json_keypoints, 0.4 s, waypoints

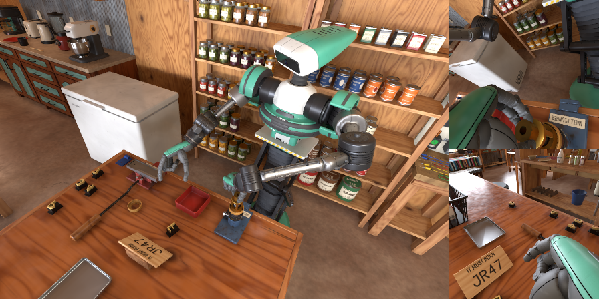R 611 -142 212, 47 41 -78, 66 -75 0, 48, tips 15 4 125, 15 90 126, 6 43 74, -10 40 66, -21 39 60. L 491 64 170, 1 1 -100, 60 80 1, 19, tips 13 -29 124, 24 -63 125, 5 -63 124, -10 -41 58, -22 -40 52. Base. Camera 944 328 794, -62 -47 -62, -64 77 6
{"right": {"points": [554.6, -190.8, 305.9, 589.0, -116.0, 212.3, 633.6, -167.0, 212.4], "thumb": [15.4, 3.8, 124.6], "index": [15.3, 90.1, 125.8], "middle": [6.3, 43.0, 73.8], "ring": [-9.7, 40.2, 66.1], "little": [-21.3, 39.1, 59.6]}, "left": {"points": [489.8, 62.7, 290.4, 502.8, 79.4, 170.7, 479.4, 47.9, 170.2], "thumb": [13.2, -28.6, 123.6], "index": [24.2, -62.6, 124.6], "middle": [4.5, -63.1, 124.4], "ring": [-10.0, -40.9, 57.7], "little": [-21.6, -40.5, 52.5]}, "base": [0.0, 0.0, 0.000]}

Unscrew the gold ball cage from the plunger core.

{"right": {"points": [554.2, -191.0, 305.6, 588.5, -116.0, 211.9, 633.5, -167.6, 212.1], "thumb": [15.3, 3.2, 125.0], "index": [15.4, 90.3, 125.8], "middle": [6.3, 43.0, 73.9], "ring": [-9.8, 40.2, 66.6], "little": [-21.0, 38.9, 60.1]}, "left": {"points": [490.2, 63.5, 292.3, 488.4, 75.6, 172.3, 494.7, 52.0, 172.3], "thumb": [19.2, -63.8, 108.2], "index": [21.2, -46.6, 118.6], "middle": [5.0, -47.0, 117.1], "ring": [-10.0, -41.5, 56.5], "little": [-21.4, -40.8, 51.9]}, "base": [0.1, 0.0, 0.000]}
